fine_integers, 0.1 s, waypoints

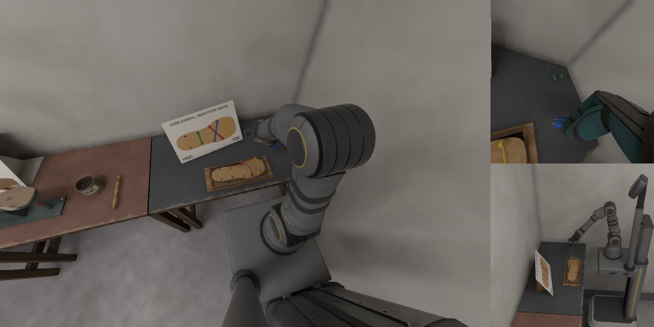R 407 -77 153, 0 0 -100, 57 -82 0, 0, tips 14 31 105, 14 45 106, 5 37 55. Base. Camera 7 144 740, 49 -13 -86, -24 -97 0
40703,-7671,15259,-29941,-9411,-8,0,1410,3122,10461,1369,4465,10578,500,3708,5522,0,0,0

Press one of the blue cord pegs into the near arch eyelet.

40706,-7707,15247,-29993,-9328,-65,0,1312,3846,10182,1486,3651,10297,497,3707,5564,850,881,-16
